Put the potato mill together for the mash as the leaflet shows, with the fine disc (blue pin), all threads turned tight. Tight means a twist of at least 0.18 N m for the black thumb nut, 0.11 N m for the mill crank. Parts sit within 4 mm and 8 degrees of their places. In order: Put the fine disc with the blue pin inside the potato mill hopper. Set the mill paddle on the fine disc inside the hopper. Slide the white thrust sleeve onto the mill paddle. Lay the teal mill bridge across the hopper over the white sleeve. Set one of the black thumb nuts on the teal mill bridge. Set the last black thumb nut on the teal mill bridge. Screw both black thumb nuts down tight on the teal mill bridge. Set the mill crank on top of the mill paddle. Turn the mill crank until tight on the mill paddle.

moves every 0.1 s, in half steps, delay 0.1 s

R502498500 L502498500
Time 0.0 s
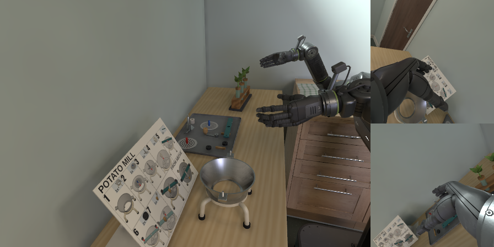C529 R600579534423515438440517578081t513490603i518589604m503590605r489590602l476588586e692630548 L553570389437518575575488565081t513510603i518411604m503411605r489410602l476412586e630581307

R502494500 L502494500
R502480500e500480500 L502480500e500480500
R502460500e500462500 L504460498e500464500
R502444498e500446500 L504444498e500446500
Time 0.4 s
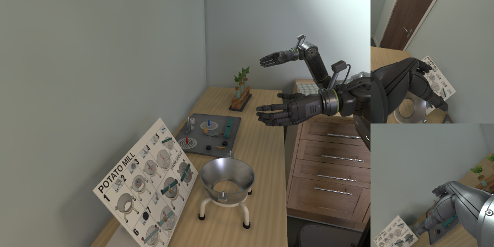C529 R600577534423515438440517578081t513490603i518589604m503590605r489590602l476588586e692628548 L553568389437518575575488565081t513510603i518411604m503411605r489410602l476412586e630578307

R504436498e500438500 L504438498e500438500
R504442498e500442498 L502442500e498442500
R502456500e500456498 L502456500e498456500
L502474500
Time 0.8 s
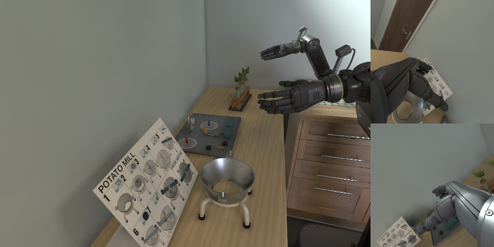C529 R600568534423515438440517578081t513490603i518589604m503590605r489590602l476588586e692619548 L553559389437518575575488565081t513510603i518411604m503411605r489410602l476412586e630570307

R502488500
hold
hold
hold
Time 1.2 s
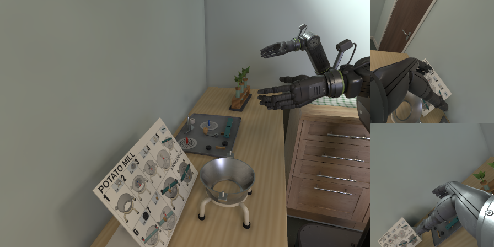C529 R600566534423515438440517578081t513490603i518589604m503590605r489590602l476588586e692618548 L553557389437518575575488565081t513510603i518411604m503411605r489410602l476412586e630568307

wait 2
B507504499
B519510496
B533518494
B544524492
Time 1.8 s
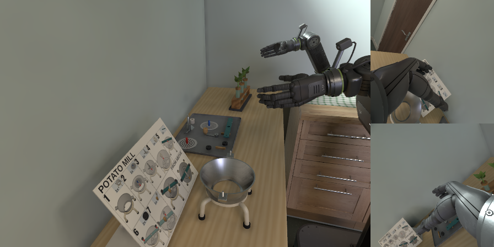C529 R598566534423514438440517578081t513490603i518589604m503590605r489590602l476588586e686617547 L550556389437518576575488565081t513510603i518411604m503411605r489410602l476412586e621568306

B551528491
B551528490
B546525491
B536519493
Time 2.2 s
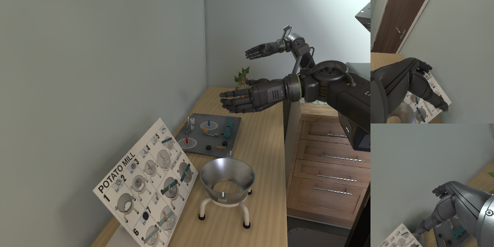C529 R574567531421515440442517580081t513490603i518589604m503590605r489590602l476588586e667617542 L523558387439519577577487563081t513510603i518411604m503411605r489410602l476412586e596568303

B522512496
hold
hold
hold
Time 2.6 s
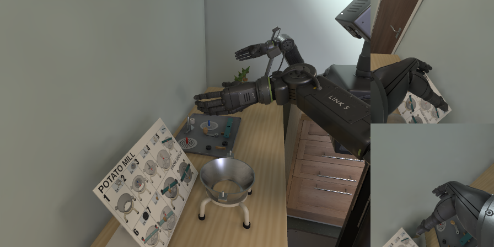C529 R568566530421515441443517581081t513490603i518589604m503590605r489590602l476588586e661618541 L514558387440518578577488562081t513510603i518411604m503411605r489410602l476412586e588569303

hold
hold
hold
hold
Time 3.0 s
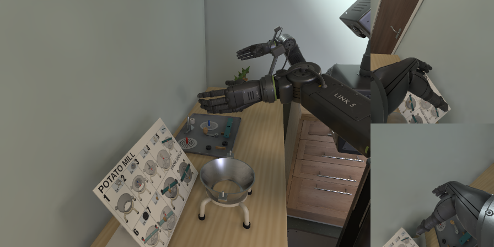C529 R568567531421515441443517580081t513490603i518589604m503590605r489590602l476588586e661617541 L515558388440518578577488562081t513510603i518411604m503411605r489410602l476412586e589568303

hold
hold
hold
hold
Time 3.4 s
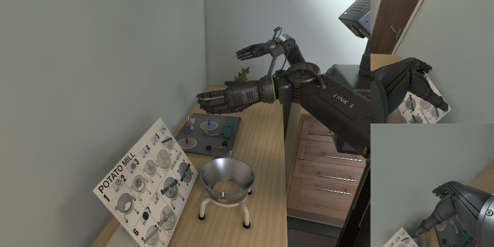C529 R569566530421515441443517581081t513490603i518589604m503590605r489590602l476588586e661618541 L515557388440518578577488562081t513510603i518411604m503411605r489410602l476412586e589568303

hold
hold
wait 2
Ri499500500m500489500r500496501
Ri497500500m500467492r500476499l501487505
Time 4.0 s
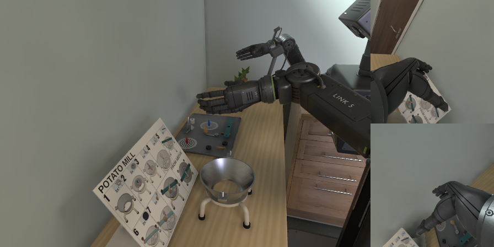C529 R568566530421515441443517581081t513490603i518589604m503589605r489590602l476588586e661617541 L515557388440518578577488562081t513510603i518411604m503411605r489410602l476412586e589568303

Ri496500500m501453473r501450481l504461502
Ri496500500m502462461r502451459l506447481
Rm502481467r502472457l505462461
Rm501495483l502485465
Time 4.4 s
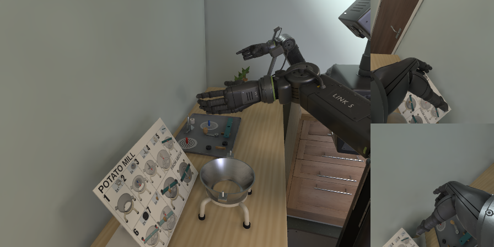C529 R568566530421515441443517581061t513490603i513589604m505539573r491535573l481538578e661617541 L515557388440518578577488562081t513510603i518411604m503411605r489410602l476412586e589568303

Rl500500482
Rr500501497l501500496
Rl501500498
Li499500500m500511500r500504501
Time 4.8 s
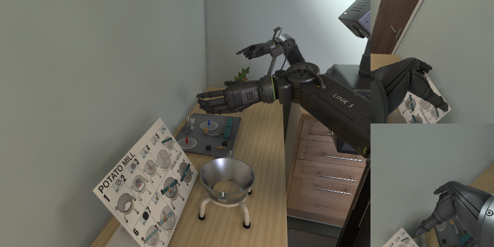C529 R568566530421515441443517581061t513489603i513589604m505536563r491534556l482532551e661617541 L515557388440518578577488562081t513510603i518411604m503411605r489410602l476412586e589568303

Rl500500499 Li497500500m500533492r500524499l501513505
Li496500500m501547473r501550481l504539502
Li496500500m502538461r502549460l506553481
Lm502519467r502528457l505538461
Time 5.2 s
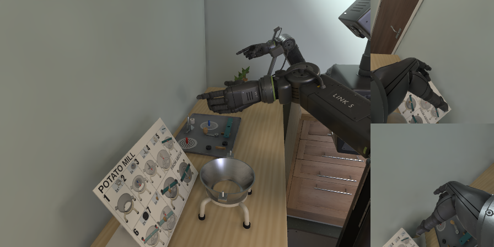C529 R568566530421515441443517581061t513489603i513589604m505536563r491534556l482532551e661617541 L515557388440518578577488562063t513510603i514411604m504459580r490460583l480453586e589568303

Lm501505483l502515466
hold
Lr500499497l500499494
R495506493500498498500t500504501i500491501 L499504494496502499500t500496501i500509501
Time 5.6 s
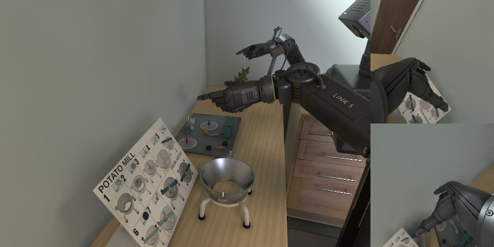C529 R568566530421515441443517581061t513489603i513589604m505536563r491534556l482532551e661617541 L515557388440518578577488562060t513511603i513411604m505464563r491466556l482467552e589568303

R478522477499492492500t500510501i500486501 L494514487483508493500t500490501i500514501r500500499
R456544457498484486500t500511501i500485501 L487528474465516488500t500488501i500515501
R432566434496476478500t500513500i500487500 L480542463446526483500t500487500i500513500
R415582417495470472500t500512500i500487500 L474554456433532477500t500488500i500511500
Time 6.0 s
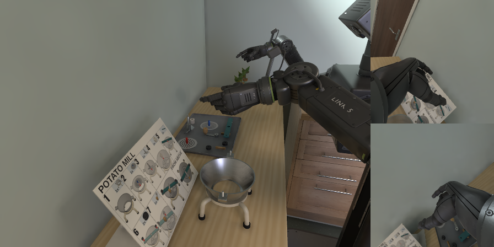C529 R563572525426519436439521576040t513502605i513571605m505536563r491534556l482532551e660615542 L514561385446532578580492559039t513498605i513429605m505464563r491466555l482467550e587574302

R405594409497466468500t500512500i500488500e438476515 L472562452427536474500t500488500i500505500
R403602409499466468500t500511500i500490500 L473564450424538472500t500497500i500503500
R406610414502468465500t500510500i500495500 L475566447423540475500t501486498i502516497m500500498r500500499l500500499
R407618420508470466500t500509500i500496500 L478574443425544474500t500499500i500502500m500500499r501500500l501500500
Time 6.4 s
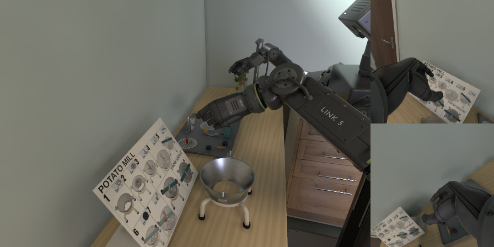C529 R549587512442529424431533565019t513516605i513559605m505536563r491534556l482532551e649613543 L509572377467567567590501544023t513487604i513439605m505464562r491466555l482467550e588572302

R409626430514474465500t500505499i501491498m500500499r500500499l500501499 L487586435427550476500t500495500i500504500
R417624443521476466500t500499500i500499500m500500499r501500500e407508479 L497592434440552480500t499503500i499493501m500500501r500500501e502518498
R434608460524482472500t500501500i499500500m500501500e428500484 L510586439459548485500e516520489
R452588478523486480500t501516496i502487496m500500499r500500499l500500499e449496488 L520574450478540490500t500502500e538496487
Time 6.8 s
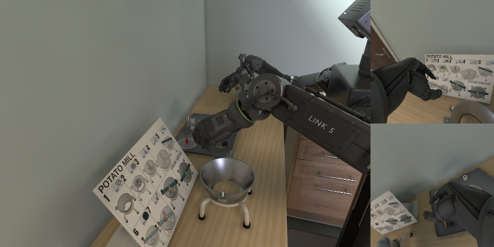C529 R536606502459544420430541558014t513519604i513555605m505537562r492534555l482533550e635616540 L508586367491589546598501519021t513485604i513438605m505464562r492466556l483467550e589571302

R466572490522490484500t500501500i500501500m500500501r499500500l500500501 L529562455489534494500e553474489
R473564496520492486500t499499501 L531558458495530495500e555470491
R469576507526492485500t499494502m500500501r500500501e464492492 L543568452505536495500
R459602521538488483500e460490491 L560590437521544494500
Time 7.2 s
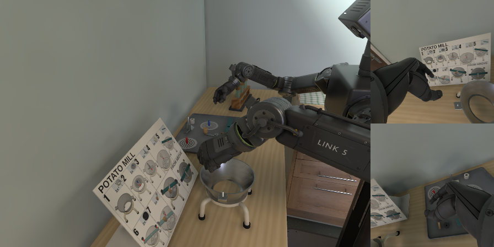C529 R531618501467556424430540559011t512523605i513555605m505537563r491534555l482533550e629616538 L513596360502591542600498500023t513486604i513436605m505464562r492466556l483467550e598567300

R455620544552484481500e460490489 L577608426536552496500
R459628568561482479500e457494485 L586618423546554496500
R467618593568482480500 L577608442542544499500
R477600617574480481500 L556586474530530499500
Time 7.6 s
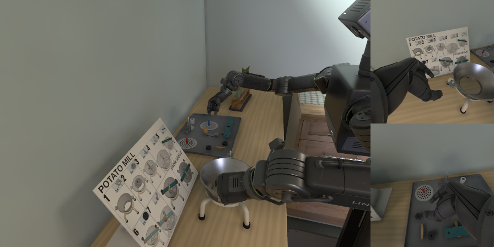C529 R524637510480577440428530562012t512522605i513556605m505537563r492534556l482533550e623615537 L525613350517581557596498473023t513486604i513436605m505464562r492466556l483467550e610570297

R487574638576480483500 L535558500
R496546655577478485500 L518532511
R501526660577478485500
R505518659575478485500
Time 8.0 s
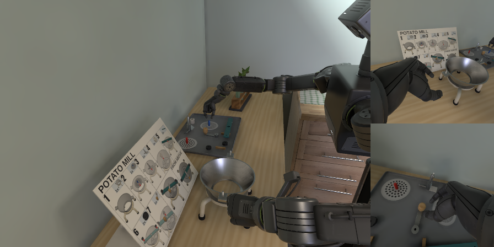C529 R523647533493596473422512562012t512522605i513556605m505537563r492534556l482533550e620612537 L529620350521576561594500467023t513486604i513436605m505464562r492466556l483467550e612573297

R506522633563482487500
R507532588541488491500
R504532546
R503524518
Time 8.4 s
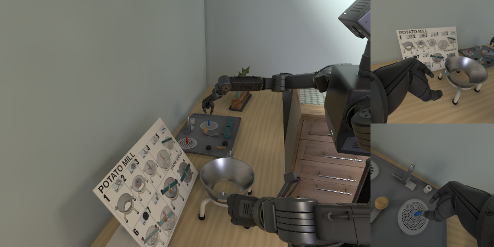C529 R523652550500600498418501557012t512522605i513556605m505537563r492534556l482533550e619610537 L529620350522576561594500467023t513486604i513436605m505464562r492466556l483467550e612573297

hold
R502504502502500502500
hold
hold
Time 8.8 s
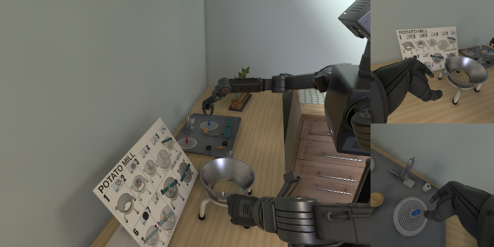C529 R523653551500600500418500557012t512522605i513556605m505537563r492534556l482533550e619611537 L529620350522576561594500467023t513486604i513436605m505464562r492466556l483467550e612573297

hold
hold
hold
R504498501 L504496501
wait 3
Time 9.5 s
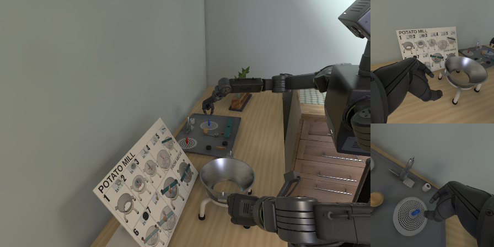C529 R524653551500600500418500557012t512522605i513556605m505537563r492534556l482533550e619611537 L529620350522576561594500467023t513486604i513436605m505464562r492466556l483467550e612573297

hold
R505514493
R508532486
R509550484e503516495
R508558488e501516494
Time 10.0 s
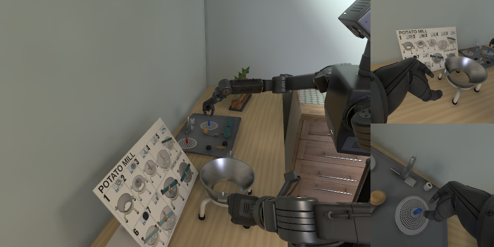C529 R524657549500600500418500557012t512522605i513556605m505537563r492534556l482533550e620612536 L529620350522576561594500467023t513486604i513436605m505464562r492466556l483467550e612573297

R505554493
R504542497
R502526498500498500500
R502512500
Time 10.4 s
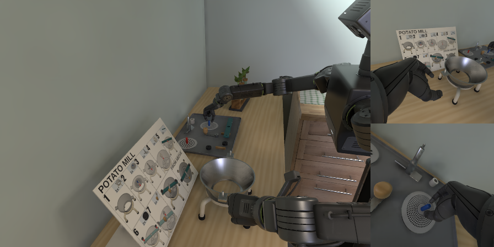C529 R525664548500600500418500557012t512522605i513556605m505537563r492534556l482533550e620614535 L529620350522576561594500467023t513486604i513436605m505464562r492466556l483467550e612573297

hold
Rt500505500i499499501
Rt501507500i500497501
Rt500506500i500495500
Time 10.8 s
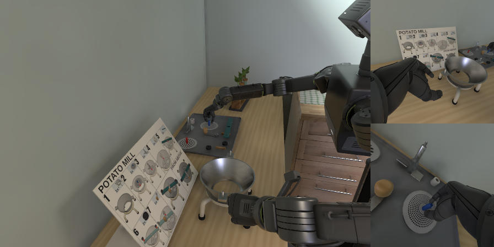C529 R525665548500600500417500556008t513526605i513555606m505537563r492534556l482533550e620615535 L529620350522576561594500467023t513486604i513436605m505464562r492466556l483467550e612573297

Rt500506500i501493500
Rt500505500i501493500
Rt500506500i500499500
Rt501504498i501494498l500500499
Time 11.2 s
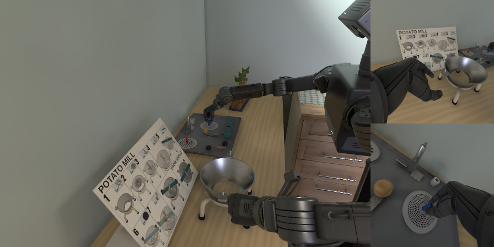C529 R524665548500600500417500556001t513530605i513551607m505537563r492534556l482533550e620614535 L529620350522576561594500467023t513486604i513436605m505464562r492466556l483467550e612573297

Rt501509496i502489496m500500498r500500498l500500498
Rt501512495i502485495m500500497l501500498
Rr500500497l501500498
Ri502487495m500500497l501500498
Rr500500498
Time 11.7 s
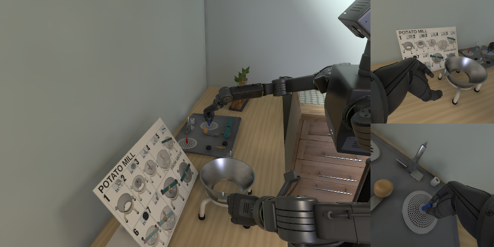C529 R525665548500600500417500556000t513530605i513550606m505537559r492534552l483533547e620615535 L529620350522576561594500467023t513486604i513436605m505464562r492466556l483467550e612573297

Rm500500497r500500498l500500498
hold
Rm500500497r500500498l500500498
hold
Rm500500498r500500498l500501498
Rm500500498r500501498
hold
R502494500
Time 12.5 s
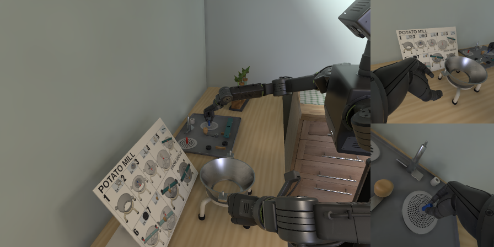C529 R525665548500600500417500556001t513530605i513550605m506537554r492534548l482534544e620615535 L529620350522576561594500467023t513486604i513436605m505464562r492466556l483467550e612573297

R502476500
R502450500m500501499r500501499l500501499
R503420491500498500500
R502398475500494500500
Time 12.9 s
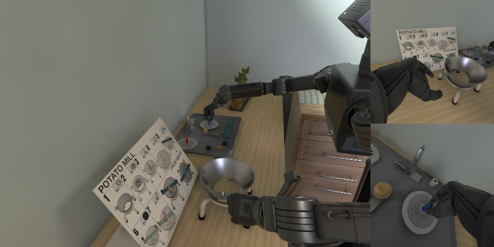C529 R525660548500600500417500556001t513530605i513550605m506538553r492535548l482535543e620613536 L529620350522576561594500467023t513486604i513436605m505464562r492466556l483467550e612573297

R504400439500482500500
R504412402500472500500
R505430371500462500500
R504442355500458500500e486486498
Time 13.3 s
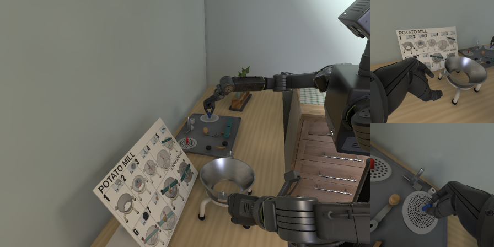C529 R525646537500600501411500546001t513530605i513549605m506538553r492535547l482535543e620609538 L529620350522576561594500467023t513486604i513436605m505464562r492466556l483467550e612573297

R505448347498456498500e480474499
R504450345498454498500e471460499
R506452343498454498500e463454494
R506452345498454498500e456450489
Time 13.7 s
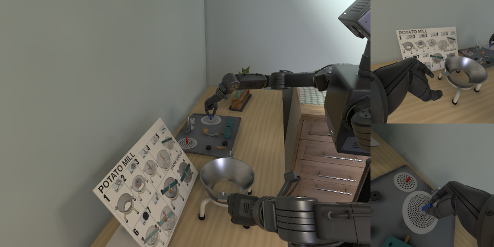C529 R525638514500600500403500525001t513530605i513549605m506538553r492535547l482535543e617605538 L529620350522576561594500467023t513486604i513436605m505464562r492466556l483467550e612573297

R506454345498454498500e448450482
R506454345498454500500e443446477
R504452345498454500500e438452468
R506452343498454500500e435446462
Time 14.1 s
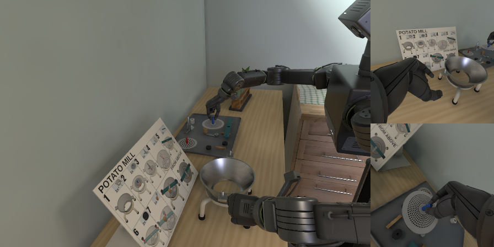C529 R525632490500600500400500501001t513530605i513549605m506538553r492535547l482535543e609597535 L529620350522576561594500467023t513486604i513436605m505464562r492466556l483467550e612573297

R506452343498454498500e434452456
R506454345498454498500e428460443
R506456345500456500500e428468437
R506460345500456500500
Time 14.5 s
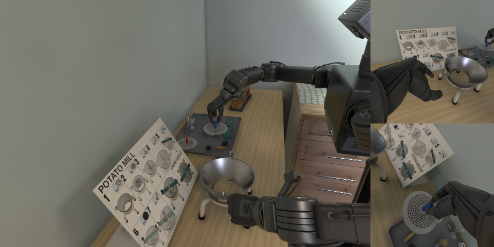C529 R525625466501600500403501478001t513530605i513549605m506538553r492535547l482535543e598591527 L529620350522576561594500467023t513486604i513436605m505464562r492466556l483467550e612573297

R506466343498460500500
R505472341498462500500e431466414
R505480341498464500500e434466408
R505488341498468500500e438470397
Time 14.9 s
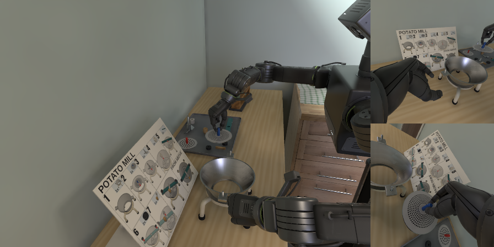C529 R525620442501600500409501458001t513530605i513549605m506538553r492535547l482535543e588586515 L529620350522576561594500467023t513486604i513436605m505464562r492466556l483467550e612573297

R507494341498470500500e443486394
R507496341498470500500e448492385
R505498341498472502500t502513496i502488496r499501499
R506498345498472502500e463488376 Le496498501
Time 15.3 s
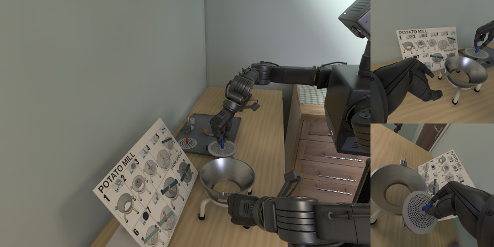C529 R526620417501600500417501444001t513530605i513550606m506538553r492536547l482535543e579584498 L529620350522576561594500467023t513486604i513436605m505464562r492466556l483467550e612572297

R505506373498478502500e475480399
R505512408498484500500e485482425
R503512449e492490455
Re496500476
